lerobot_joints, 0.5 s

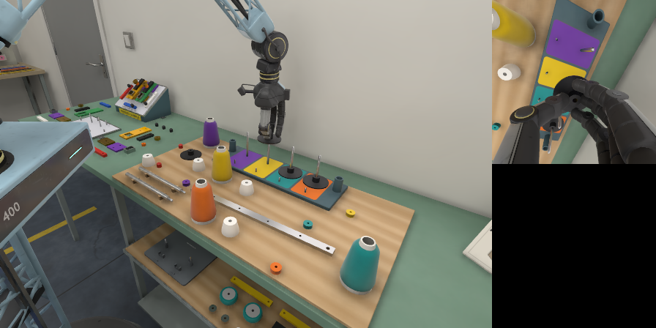R joints -47 42 -13 94 17 39 -44, 643 469 153, 7 10 -99, 36 92 12, 18, tips 0 -20 175, 30 5 177, 0 21 178, -30 5 177. Torso joints 592. Base. Camera 531 -416 526, 3 87 -49, 100 -3 2
{"j1.pos": -46.7, "j2.pos": 42.0, "j3.pos": -12.5, "j4.pos": 94.2, "j5.pos": 17.3, "j6.pos": 38.9, "j7.pos": -43.7, "grip.pos": 12, "thumb_x.pos": 0.0, "thumb_y.pos": -20.2, "thumb_z.pos": 174.9, "index_x.pos": 30.3, "index_y.pos": 4.9, "index_z.pos": 176.7, "middle_x.pos": 0.0, "middle_y.pos": 21.4, "middle_z.pos": 178.2, "ring_x.pos": -30.3, "ring_y.pos": 5.2, "ring_z.pos": 176.6, "t1.pos": 591.5, "forward.pos": 0.0, "left.pos": 0.0, "turn_left.pos": 0.0}

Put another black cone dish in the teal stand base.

{"j1.pos": -45.5, "j2.pos": 47.9, "j3.pos": -10.9, "j4.pos": 94.5, "j5.pos": 19.6, "j6.pos": 32.8, "j7.pos": -45.9, "grip.pos": 2, "thumb_x.pos": 0.0, "thumb_y.pos": -16.0, "thumb_z.pos": 173.4, "index_x.pos": 30.3, "index_y.pos": 5.4, "index_z.pos": 176.7, "middle_x.pos": 0.0, "middle_y.pos": 14.4, "middle_z.pos": 176.2, "ring_x.pos": -30.3, "ring_y.pos": 5.7, "ring_z.pos": 176.6, "t1.pos": 592.2, "forward.pos": 0.0, "left.pos": 0.0, "turn_left.pos": 0.0}
